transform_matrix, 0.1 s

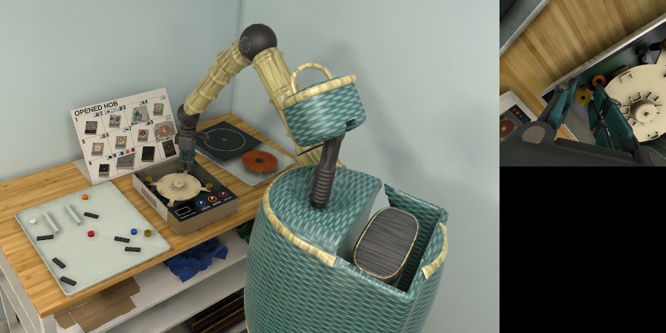R 749 -440 71, -1 0 -100, -37 93 0, 31. Base. Camera -215 926 1233, 37 -74 -57, -86 -50 10
matrix: -0.930 -0.367 -0.006 0.749 -0.367 0.930 -0.001 -0.440 0.006 0.001 -1.000 0.071; gripper: 0.031
base: 0.000 0.000 0.000

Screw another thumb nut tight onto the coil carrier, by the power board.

matrix: -0.930 -0.368 -0.006 0.749 -0.368 0.930 -0.002 -0.440 0.006 0.000 -1.000 0.082
